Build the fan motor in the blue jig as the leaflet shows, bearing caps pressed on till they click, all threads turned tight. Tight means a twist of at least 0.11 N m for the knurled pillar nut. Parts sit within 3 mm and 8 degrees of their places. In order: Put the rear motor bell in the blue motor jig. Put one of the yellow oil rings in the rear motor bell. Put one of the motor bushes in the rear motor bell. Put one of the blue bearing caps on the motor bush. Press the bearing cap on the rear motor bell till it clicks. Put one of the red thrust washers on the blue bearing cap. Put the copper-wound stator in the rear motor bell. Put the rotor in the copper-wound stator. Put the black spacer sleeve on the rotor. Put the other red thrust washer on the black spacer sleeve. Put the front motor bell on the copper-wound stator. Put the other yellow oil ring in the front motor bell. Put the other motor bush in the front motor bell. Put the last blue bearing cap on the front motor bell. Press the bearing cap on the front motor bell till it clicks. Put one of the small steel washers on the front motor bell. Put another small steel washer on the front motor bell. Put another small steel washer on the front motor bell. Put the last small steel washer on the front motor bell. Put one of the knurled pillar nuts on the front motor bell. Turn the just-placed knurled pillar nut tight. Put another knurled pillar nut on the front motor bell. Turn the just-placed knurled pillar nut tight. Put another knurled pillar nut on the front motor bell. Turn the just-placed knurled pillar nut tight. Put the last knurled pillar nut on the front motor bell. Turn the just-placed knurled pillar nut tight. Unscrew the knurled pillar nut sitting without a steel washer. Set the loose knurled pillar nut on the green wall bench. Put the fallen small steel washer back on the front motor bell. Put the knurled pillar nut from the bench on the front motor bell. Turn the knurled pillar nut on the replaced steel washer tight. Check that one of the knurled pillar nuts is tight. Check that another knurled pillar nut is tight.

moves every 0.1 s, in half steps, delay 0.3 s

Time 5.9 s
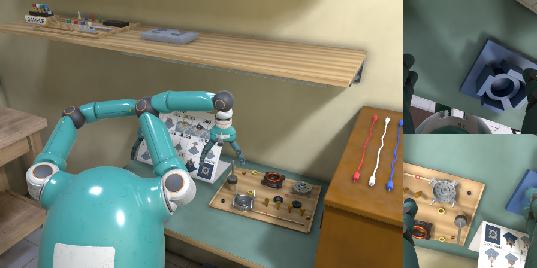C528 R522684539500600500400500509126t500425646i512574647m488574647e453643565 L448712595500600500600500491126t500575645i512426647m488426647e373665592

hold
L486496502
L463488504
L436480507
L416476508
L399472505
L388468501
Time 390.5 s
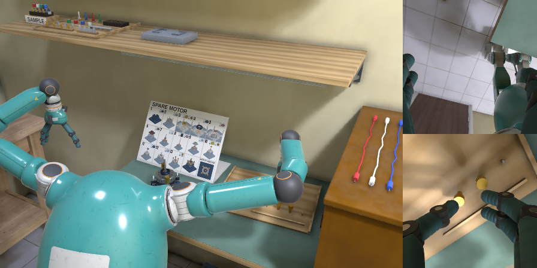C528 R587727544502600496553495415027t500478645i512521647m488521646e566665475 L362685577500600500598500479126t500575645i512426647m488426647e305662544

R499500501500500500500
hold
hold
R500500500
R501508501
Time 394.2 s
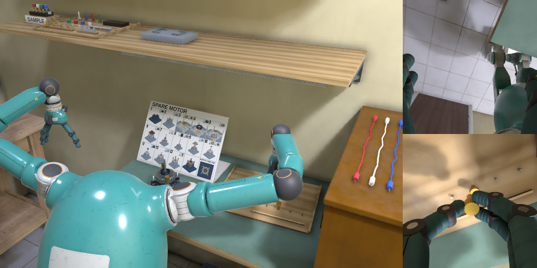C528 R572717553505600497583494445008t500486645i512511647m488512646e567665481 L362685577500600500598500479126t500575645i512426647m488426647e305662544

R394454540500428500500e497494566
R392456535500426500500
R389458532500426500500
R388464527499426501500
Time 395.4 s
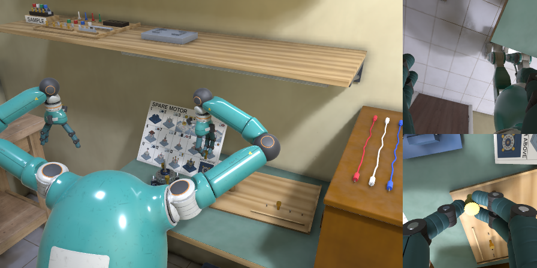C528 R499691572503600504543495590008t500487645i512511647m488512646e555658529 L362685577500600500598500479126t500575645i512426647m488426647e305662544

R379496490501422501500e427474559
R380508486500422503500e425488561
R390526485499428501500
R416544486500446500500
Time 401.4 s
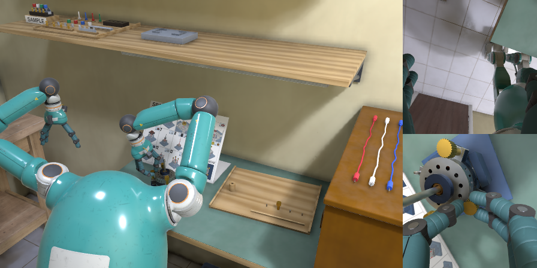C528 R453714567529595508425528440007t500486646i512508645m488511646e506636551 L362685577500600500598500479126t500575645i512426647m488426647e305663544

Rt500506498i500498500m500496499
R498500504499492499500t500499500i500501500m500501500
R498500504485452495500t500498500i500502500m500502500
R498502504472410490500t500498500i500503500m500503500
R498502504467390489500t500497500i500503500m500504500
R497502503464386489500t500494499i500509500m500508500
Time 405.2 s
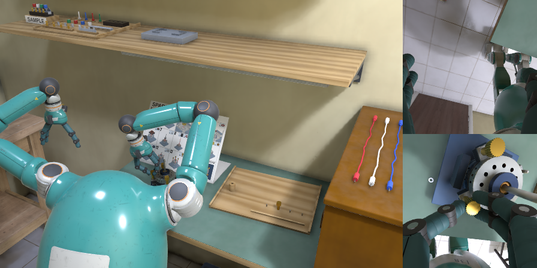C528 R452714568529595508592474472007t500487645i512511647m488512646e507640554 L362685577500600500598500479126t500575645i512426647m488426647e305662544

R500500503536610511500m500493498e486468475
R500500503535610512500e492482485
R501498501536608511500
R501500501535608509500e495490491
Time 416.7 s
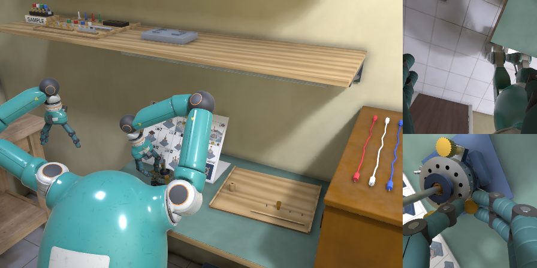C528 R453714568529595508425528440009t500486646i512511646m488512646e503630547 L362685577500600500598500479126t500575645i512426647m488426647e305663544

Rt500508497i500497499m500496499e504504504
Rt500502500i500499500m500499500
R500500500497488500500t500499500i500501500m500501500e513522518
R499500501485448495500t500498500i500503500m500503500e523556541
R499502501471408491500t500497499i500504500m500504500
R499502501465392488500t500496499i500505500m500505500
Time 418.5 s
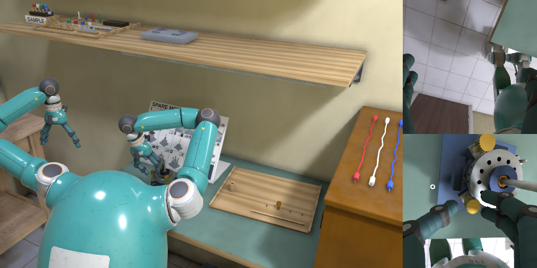C528 R452714568529595508596471498027t500477646i512521647m488521646e509653561 L362685577500600500598500479126t500575645i512426647m488426647e305663544

R503500500465388491500t500506500i500494500m500496501e501500499
R503500500464388489500t500506500i500494500m500496501e503502500
R501500499464388489500t500506500i500494500m500495500e500494497
R501500499464386489500t500506500i500494500m500494500
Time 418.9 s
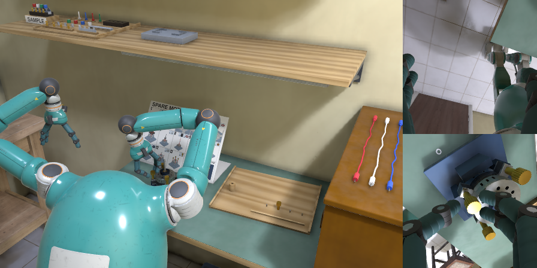C528 R452714567529595508559475576019t500482646i512517647m488518646e509653561 L362685577500600500598500479126t500575645i512426647m488426647e305663544

R503498500468394491500t500501499i500498499m500498499e505516506
R501500501479432494500t500505497i500496498m500496498
R500502500496484498500t500509495i500493496m500494497e500514506
R499502499514544504500t500513494i500491496m500493497
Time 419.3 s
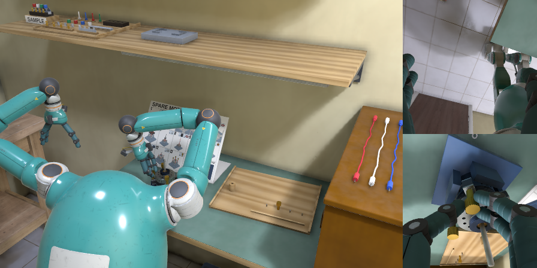C528 R452714567529595508481497598010t500487647i512512648m488514647e510655562 L362685577500600500598500479126t500575645i512426647m488426647e305663544

R497500500528590507500t500512495i500492497
R497500500533610511500t500511496e494468487
R499500501536612511500m500492497
R499500501536612511500t500509496
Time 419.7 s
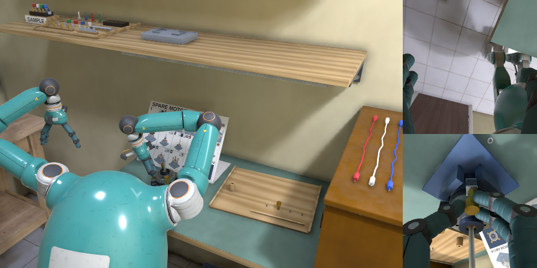C528 R452714567529595508495493600008t500488645i512511646m488513646e509655562 L362685577500600500598500479126t500575645i512426647m488426647e305663544

R500500503536614511500e495470486
R500498503536614511500
R500498503536612511500
R501500501536614511500e491468481
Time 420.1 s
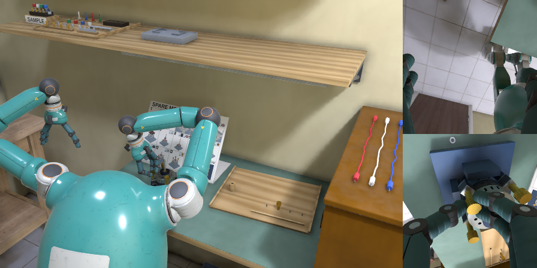C528 R452714567529595508571473565007t500489644i512512647m488514647e508648559 L362685577500600500598500479126t500575645i512426647m488426647e305663544

R501498501536614511500
R501498501536614511500t500508497m500492497
R501498501536612511500t500509497i500491496e489466478
R500498500536612511500t500508497i500492496m500493498
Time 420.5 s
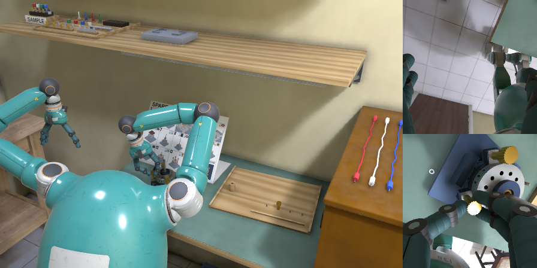C528 R452714568529595508595473482007t500489644i512512647m488513646e507642555 L362685578500600500598500479126t500575645i512426647m488426647e305663544

R500498500536612511500
R500500500535612509500t500510496i500492496e483466475
R500500500535608509500e486474481
R500498500535606509500e495488491
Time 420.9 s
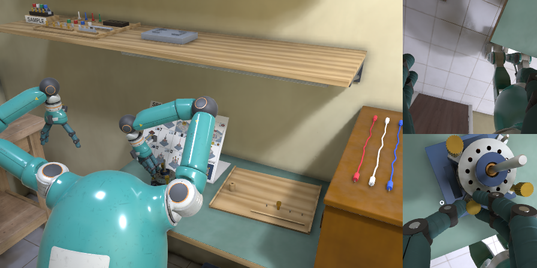C528 R452714568529595508557490419007t500488645i512511647m488513646e505635551 L362685577500600500598500479126t500575645i512426647m488426647e305663544

R500500500535608512500e498492494
R499500501535608512500e498494494
R497500500535606509500i500494498e497496497
R499500501525576507500
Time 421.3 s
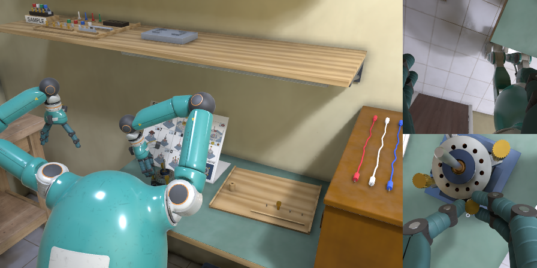C528 R453714568529595508479514403007t500487646i512510646m488513646e503631548 L362685577500600500598500479126t500575645i512426647m488426647e305662544

R499500501511532504500
R497500503503506500500i500496499
hold
R500500500500500500500
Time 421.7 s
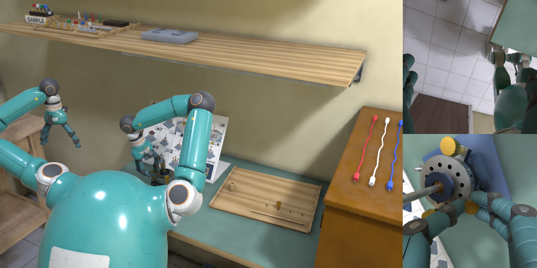C528 R453714568529595508426528439008t500487646i512509645m488513646e503630547 L362685577500600500598500479126t500575645i512426647m488426647e305663544

hold
hold
Rt500512494
hold
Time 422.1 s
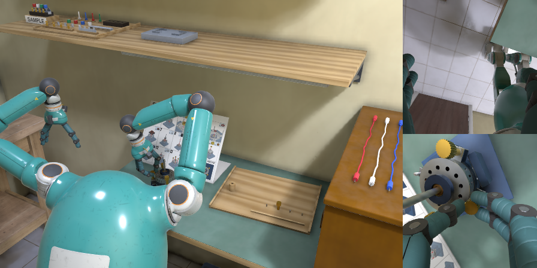C528 R453714567529595508425527440008t500487646i512509645m488513646e503630547 L362685577500600500598500479126t500575645i512426647m488426647e305663544

R499500501t500506497i500498499m500497499
R497500503501498499500t500500501i500499500m500499500e500506506
R497500503493472495500t500499500i500502500m500502500e515536529
R497502503478430493500t500498500i500503500m500503500e523558544
R498502504468400491500t500497499i500504500m500504500
R497500503465388488500t500492499i500509500m500508500
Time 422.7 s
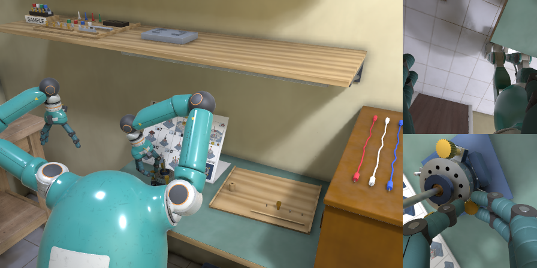C528 R453714567529595508427528437010t500485647i512509645m488513646e505634549 L362685577500600500598500479126t500575645i512426647m488426647e305663544

R497500500465388488500t500493499i500510500m500505500
R497502500465390491500t500496500i500508501e506522513
R500502500465392491500t500499500i500503501m500501500
R500500500465388488500
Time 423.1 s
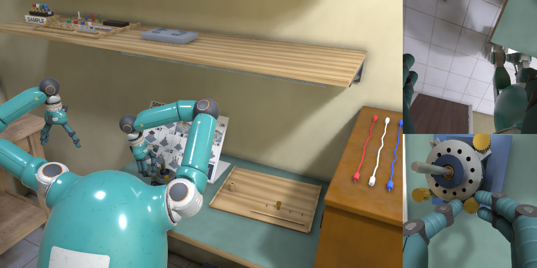C528 R452714568530595508502508400024t500478646i512518645m488520646e507643556 L362685577500600500598500479126t500575645i512426647m488426647e305663544

R499500499465386488500e503528516
R497502497464388489500
R497502497464388489500
R500500497464388489500e502524511
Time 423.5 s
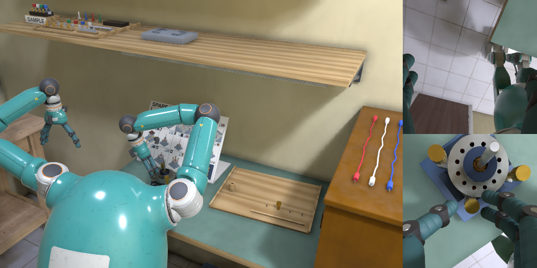C528 R452714568529595508567486427028t500477646i512522646m488521646e508648559 L362685577500600500598500479126t500575645i512426647m488426647e305663544

R501500499464386489500e503502500
R501500499464386489500e503502500
R501500499465388491500t500506500i500495500m500496500e501504501
R501500499465388491500e503502500
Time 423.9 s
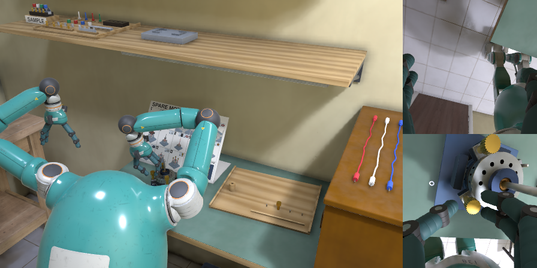C528 R452714567529595508593470518028t500477646i512521646m488521646e509653561 L362685577500600500598500479126t500575645i512426647m488426647e305663544

R501500499464388489500t500506500i500495500m500496500
R501500499464386489500t500506500i500495500m500496500e500502500
R501500499464386489500t500506500i500495500m500496500e500494497
R501498499465386488500t500506500i500495500m500496500e501496499
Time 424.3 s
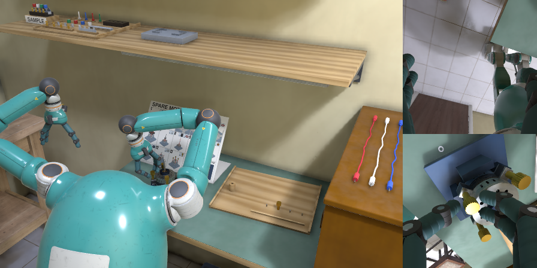C528 R452714567529595508554477581019t500482646i512518646m488518646e509654562 L362685577500600500598500479126t500575645i512426647m488426647e305663544

R501500501471408491500t500500499i500495500m500496500e501498499
R501500501486454496500t500503499i500499500m500499500
R501500501503508500500t500507497i500498499m500498499e501504501
R500500500519564507500t500512496i500495498m500496498
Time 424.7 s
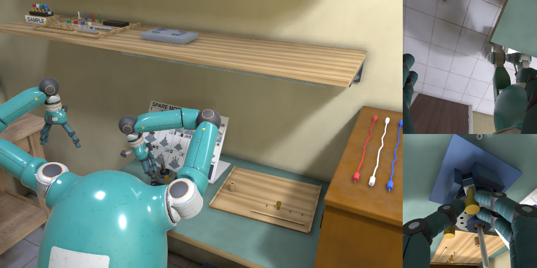C528 R452714567530595509473500596011t500486647i512513647m488514647e509653561 L362685577500600500598500479126t500575645i512426647m488426647e305663544

R499502501531600510500t500510496
R497500503536612511500t500510496i500494498m500495498e494470487
R497500503536614511500t500510496i500493497m500493498
R497500503536614511500t500511496i500492497m500492497e493464483
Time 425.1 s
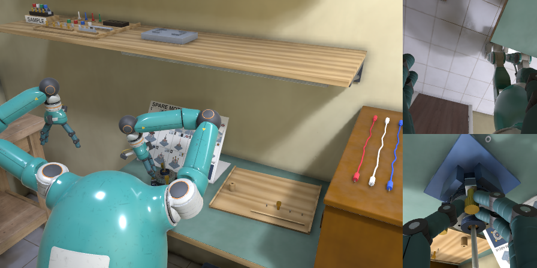C528 R452714567529595508493494600009t500487646i512512647m488514646e509652561 L362685577500600500598500479126t500575645i512426647m488426647e305663544

R500500503536614511500
R500500503536612511500t500510496i500492496
R501500501536612511500i500491496e491468481
R501500501536614511500
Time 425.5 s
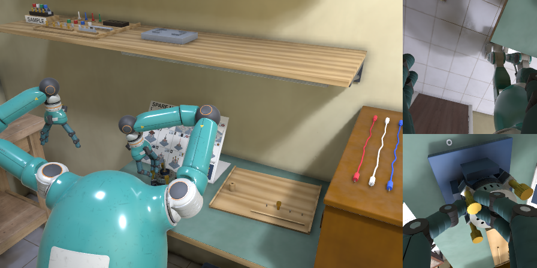C528 R452714567529595508576472558008t500489645i512513647m488514647e508645557 L362685577500600500598500479126t500575645i512426647m488426647e305662544

R501500501536614511500e489466478
R503498500536614511500
R503498500535612509500
R503498500536614511500e483466475
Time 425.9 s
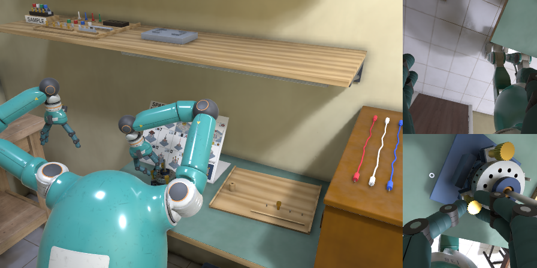C528 R452714568529595508595473484008t500489645i512513647m488513646e506638553 L362685577500600500598500479126t500575645i512426647m488426647e305663544

R501498501536612511500t500507497i500493496m500496499e488476481
R500498500536610511500i500493497e494486490
R500500500533608511500e499498499
R500500500533608511500t500509496i500493497m500495499
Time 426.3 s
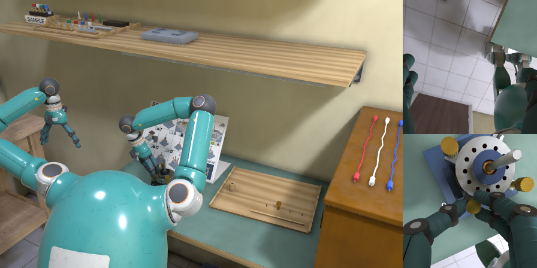C528 R452714568529595508541495409008t500488646i512512647m488513646e503632549 L362685577500600500598500479126t500575645i512426647m488426647e305663544

R499498499535608509500t500511495i500492496m500494498e493492493
R499498499535608509500i500492497e501502501
R499500499532598509500
R500498500519560507500i500494498
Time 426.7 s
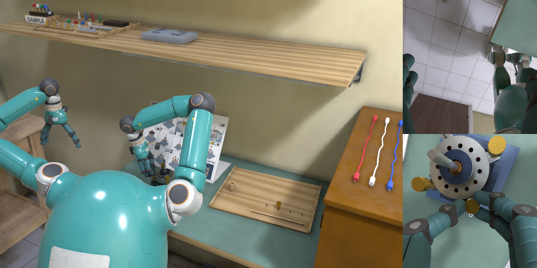C528 R453714568529595508463519409008t500487646i512511646m488513646e503631547 L362685577500600500598500479126t500575645i512426647m488426647e305663544

hold
Rt500510496i500495499m500495499
R499500501501500499500t500509496i500496499m500496499
Rt500511496
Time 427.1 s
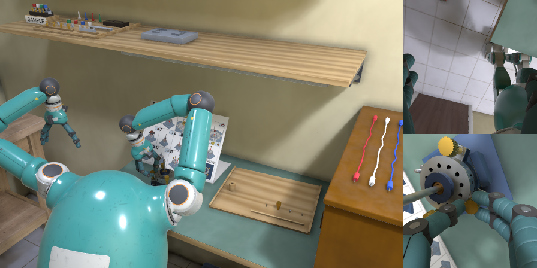C528 R453714568529595508425528439008t500487646i512511645m488513646e503630547 L362685577500600500598500479126t500575645i512426647m488426647e305663544

Rt500512495i500495498m500494498
R499500501t500509497i500496499m500496499
Rt500502499i500499500m500499500e505510509
R499500501497488500500t500499500i500501500m500501500e513526521
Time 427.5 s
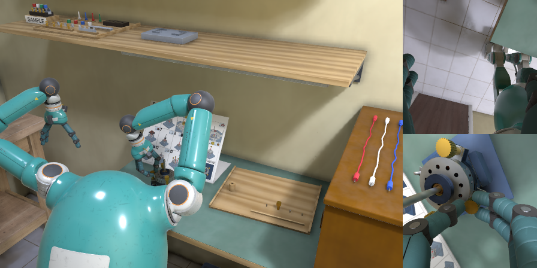C528 R453714568529595508425528440008t500487646i512511645m488513646e503630547 L362685577500600500598500479126t500575645i512426647m488426647e305663544

R499500501485450495500t500498500i500502500m500502500e525552540
R499502501474414491500t500497499i500504500m500504500
R499502501467398489500t500495499i500504500m500505500
R499500501467394489500t500492499i500509500m500507500
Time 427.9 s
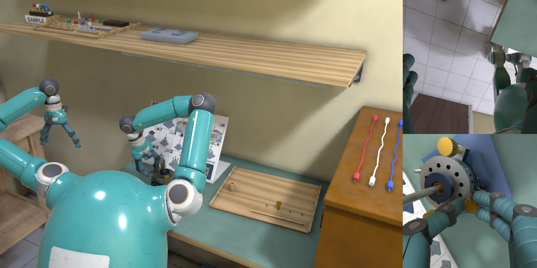C528 R453714568529595509437526427012t500484647i512513646m488514646e505636551 L362685577500600500598500479126t500575645i512426647m488426647e305663544

R497500500467394489500t500494500i500507501m500505501e505524514
R499502499467392489500t500497500i500504501
R499502499467394489500m500501500e503522513
R499502499465394488500
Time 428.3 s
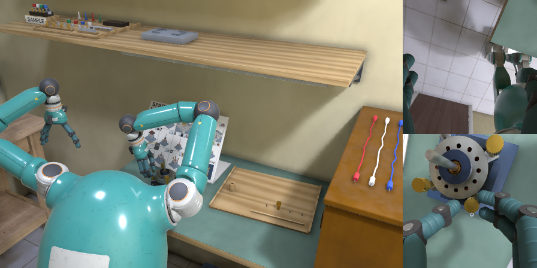C528 R452714568529595509519503402027t500477646i512521646m488521647e508643556 L362685577500600500598500479126t500575645i512426647m488426647e305663544

R499500499465392488500
R499500499465392491500
R499500499465394491500e502512506
R499502499467394489500e499496499
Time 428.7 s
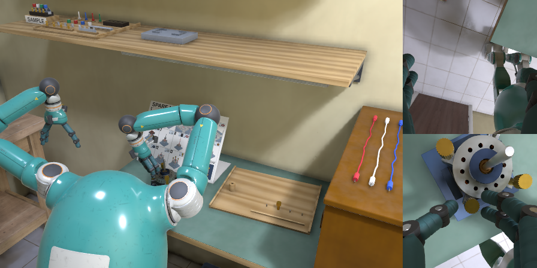C528 R452714568529595508583479448028t500477646i512521647m488521646e508649559 L362685577500600500598500479126t500575645i512426647m488426647e305663544

R500500497467392489500e500500500
R501500499467392489500e503506503
R501500499467392489500e502492496
R501500499465394491500t500506500i500495500m500495500
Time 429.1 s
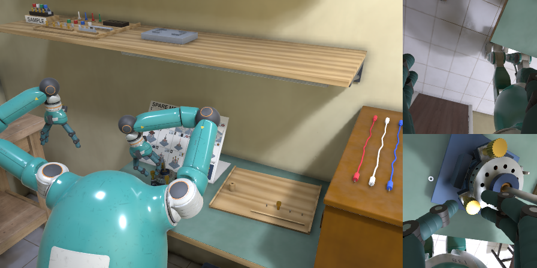C528 R452714567529595508591469528028t500477646i512521647m488521646e508651560 L362685577500600500598500479126t500575645i512426647m488426647e305663544

R501500499465394491500e503498497
R503500500467394489500t500506500i500495500e501498499
R501498499467394489500t500506500i500495500m500495500e500494497
R500500500467394489500t500506500i500495500m500495500e501498499
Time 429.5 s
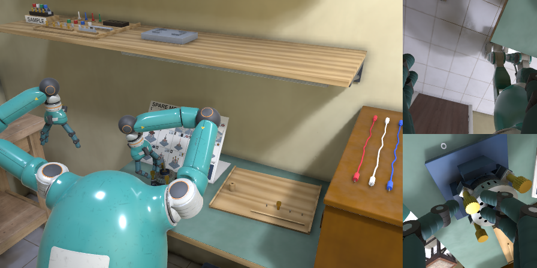C528 R452714567529595508548478585020t500481646i512518647m488518646e509651560 L362685577500600500598500479126t500575645i512426647m488426647e305663544

R501500501465392491500t500506500i500495500m500495500e503502500
R501498501468402491500t500501499i500495500m500495500e503496497
R501500501482442495500i500498500m500501500
R500500500497490500500t500508497i500497499m500498499
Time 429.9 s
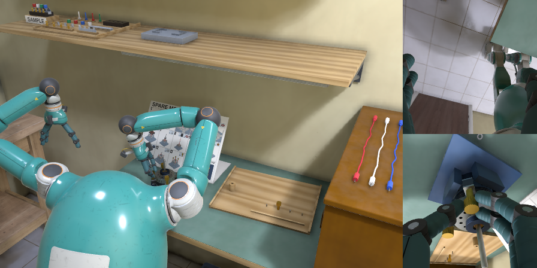C528 R452714567529595508470501595011t500486647i512513647m488513647e509651560 L362685577500600500598500479126t500575645i512426647m488426647e305663544

R500500500514544504500t500512496i500494497m500496498e498482491
R500500500528584507500m500495498
R497500500532600509500m500494498
R499500501532600509500
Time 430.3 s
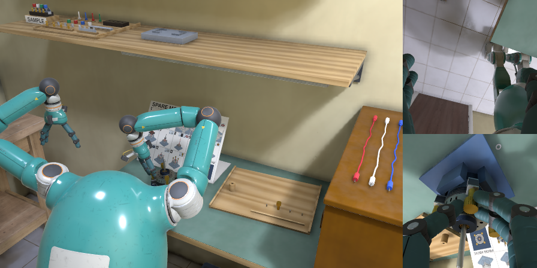C528 R453714567529595508468502595009t500487646i512512647m488513647e509649559 L362685577500600500598500479126t500575645i512426647m488426647e305663544

R497500503532600509500t500508497
R497500503533602511500t500509496i500493497m500493497
R497500503533602511500i500492497m500492497
R500500503533600511500t500510496m500490496e490472482
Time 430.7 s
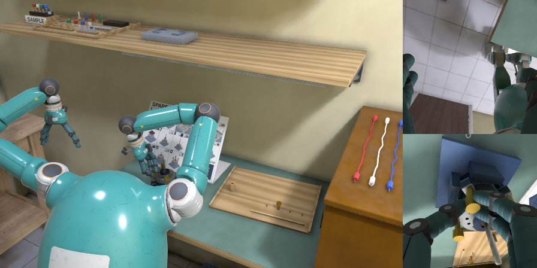C528 R452714567530595508533482593008t500488646i512512647m488513647e507644556 L362685577500600500598500479126t500575645i512426647m488426647e305663544

R500500503532602509500t500511496i500491496
R500500503532600509500t500510496e495486491
R501500501532602509500i500490496
R501500501533602511500t500507498i500493497m500493497e500500500
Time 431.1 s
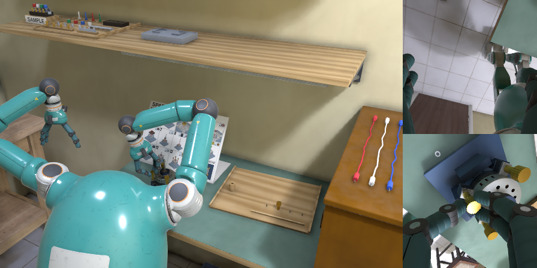C528 R452714567529595508591470529008t500488645i512513647m488513647e506639553 L362685577500600500598500479126t500575645i512426647m488426647e305663544

R501500501533602511500i500492497
R503500500528592510500m500494498e507502499
R504500502509556519500t500508497
R504500502491520529500i500493497m500495499
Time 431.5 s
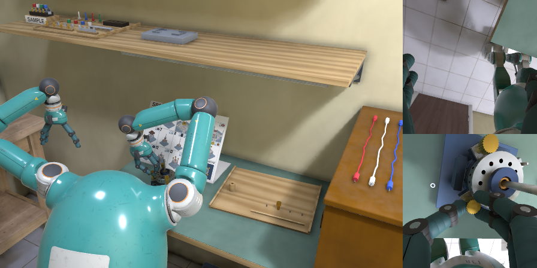C528 R452714568529595508589477461008t500488646i512513647m488512646e506637553 L362685578500600500598500479126t500575645i512426647m488426647e305662544

R507498502485504535500t500509496i500492496m500494498
R505498503487500530500t500508497i500493497m500495498
R503498503492500518500i500494498
Rt500510496m500495498
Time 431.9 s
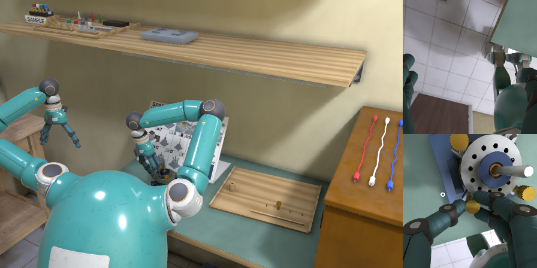C528 R452714568512599500579491439008t500487646i512511646m488512646e516642552 L362685577500600500598500479126t500575645i512426647m488426647e305663544

R500500500t500509496i500495498
Rt500510496i500494498m500494498
R500500500t500512495i500492497m500492497
R500502500500504500500t500520490i500486494m500486494
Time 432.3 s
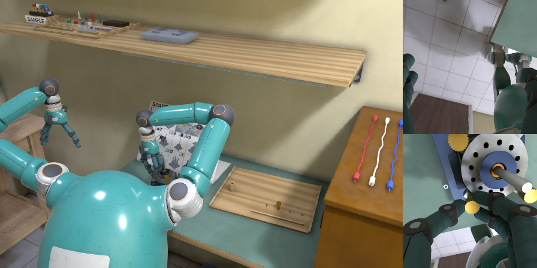C528 R452714568504600497579495440007t500487646i512511646m488512646e521644551 L362685577500600500598500479126t500575645i512426647m488426647e305663544

R499504501500516500500t500524487i500483492m500483492
R500504500500544500500
R501504501501570501500t500524487i500482492m500482492
R501504501501580501500t500527484i500480490m500479490
R503502500501584501500t500529482i500477489m500477488e500480484
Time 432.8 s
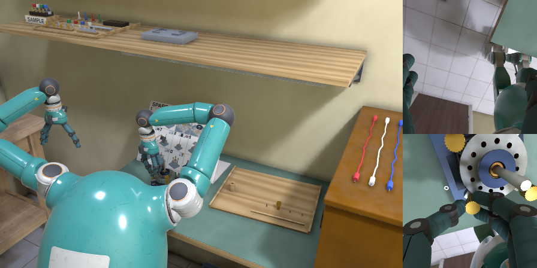C528 R452714568504600496569495428006t500489645i512511645m488511646e521644551 L362685577500600500598500479126t500575645i512426647m488426647e305663544

R503502500501584501500t500531481i500477488m500476488
R503502500500584500500
R503502500500584500500t500528483i500479490m500478489
R503502500501584501500t500525486i500482492m500481491e509496492
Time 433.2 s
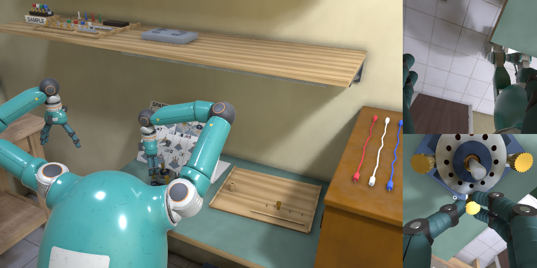C528 R453714569501600495515495401005t500489645i512510645m488511646e521640548 L362685577500600500598500479126t500575645i512426647m488426647e305663544

R501502499501584501500t500528483i500479490m500478489
R501502499501574501500t500531481i500477489m500476488e511504498
R501502499500546500500
hold
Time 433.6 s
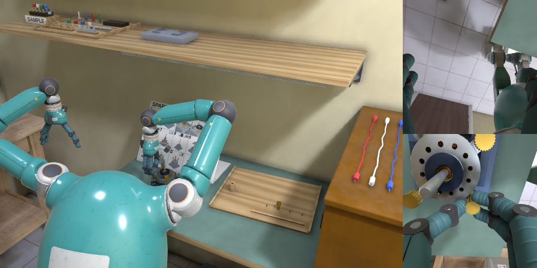C528 R453714568497600496448495415005t500489645i512510645m488511646e522638546 L362685577500600500598500479126t500575645i512426647m488426647e305663544

hold
Rt500529482i500478489m500477488
Rt500515493i500489496m500489495
R499500501t500499500i500500501m500500501
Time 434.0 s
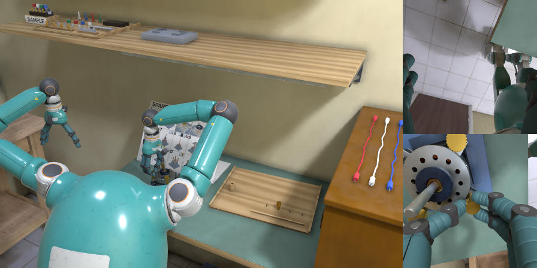C528 R453714568497600496437495422007t500488646i512511646m488512646e523639546 L362685577500600500598500479126t500575645i512426647m488426647e305663544

Rt500498500i500502500m500501500
R499500501503492500500t500498500i500503500m500503500
R499502501501454499500t500498499i500503499m500504499
R499500501499414499500t500492500i500508500m500509500
R496500501499396499500t500491499i500510500m500510500
R496500501500394500500t500494500i500506501m500505501
R497500500499392499500
